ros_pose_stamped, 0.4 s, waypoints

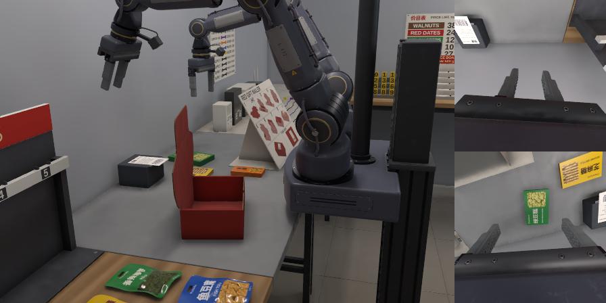R 542 -264 269, 0 0 -100, 22 98 0, 107. L 587 277 377, 37 -1 -93, 10 99 3, 40. Base. Camera -42 1298 545, 29 -91 -29, -96 -29 -2
right_pose: {position: {x: 0.5424, y: -0.2642, z: 0.2689}, orientation: {x: 0.111, y: 0.994, z: 0.001, w: 0.001}}
right_gripper: {position: 0.1073}
left_pose: {position: {x: 0.5867, y: 0.2766, z: 0.3766}, orientation: {x: 0.054, y: 0.981, z: 0.006, w: 0.187}}
left_gripper: {position: 0.0403}
base: {forward: 0.0000, left: 0.0000, turn_left: 0.000}

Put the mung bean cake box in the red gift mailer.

right_pose: {position: {x: 0.5810, y: -0.2539, z: 0.1231}, orientation: {x: 0.111, y: 0.994, z: 0.001, w: 0.001}}
left_pose: {position: {x: 0.5924, y: 0.2769, z: 0.3758}, orientation: {x: 0.248, y: 0.969, z: 0.002, w: 0.017}}
base: {forward: -0.0002, left: 0.0001, turn_left: 0.000}
